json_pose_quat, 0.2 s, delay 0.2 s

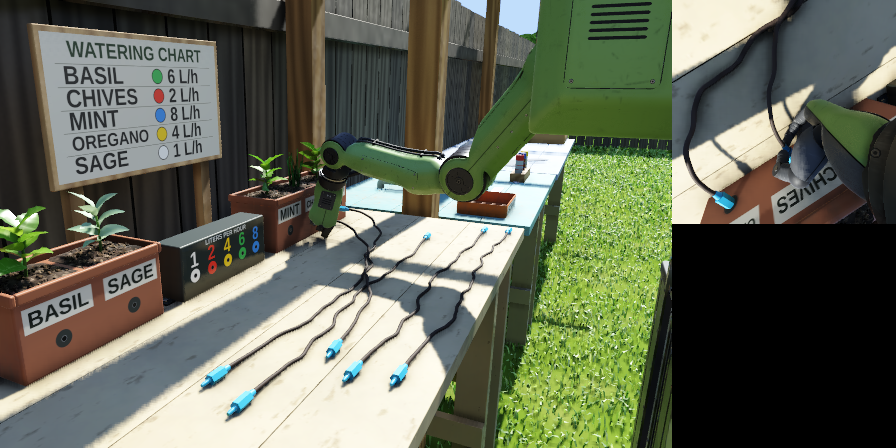R 621 -364 32, 47 -72 -51, -1 57 -82, 2, tips 18 32 105, 19 54 107, 7 44 66, -10 41 59. Base. Camera 50 750 370, 42 -87 -26, -90 -44 0
{"arm": {"position": [0.621, -0.364, 0.032], "rotation": [0.213, -0.115, 0.861, -0.446], "gripper": 0.002, "thumb": [0.018, 0.032, 0.105], "index": [0.019, 0.054, 0.107], "middle": [0.007, 0.044, 0.066], "ring": [-0.010, 0.041, 0.059]}, "base": [0.000, 0.000, 0.000]}

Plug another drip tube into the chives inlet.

{"arm": {"position": [0.633, -0.364, 0.035], "rotation": [0.217, -0.113, 0.861, -0.445], "gripper": 0.000, "thumb": [0.018, 0.036, 0.104], "index": [0.020, 0.050, 0.105], "middle": [0.007, 0.045, 0.063], "ring": [-0.010, 0.042, 0.056]}}
